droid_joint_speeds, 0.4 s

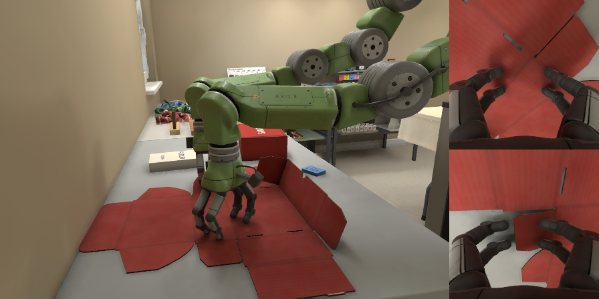R joints -1 30 33 22 156 103 58, 628 -159 10, 0 14 -99, 0 99 14, 44, tips 18 -30 131, 18 30 130, -18 30 131, -18 -30 131. L joints -11 27 26 40 37 -113 -93, 605 98 12, 0 -1 -100, 77 63 0, 65, tips 18 40 141, 18 -41 141, -18 -41 141, -18 40 141. Torso joints 723. Base. Camera 666 675 346, -11 -96 -28, -99 12 -4

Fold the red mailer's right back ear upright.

[-0.07, 0.07, -0.12, -0.02, 0.03, -0.07, 0.07, 0.65, 0.000, 0.000, 0.000, 0.000, 0.000, 0.000, 0.000, 0.000, 0.000, 0.000, 0.000, 0.000, 0.00, 0.00, 0.00, 0.00, 0.00, 0.00, 0.00, 0.60, 0.000, 0.000, 0.000, 0.000, 0.000, 0.000, 0.000, 0.000, 0.000, 0.000, 0.000, 0.000, 0.000, 0.000, 0.000, 0.000]
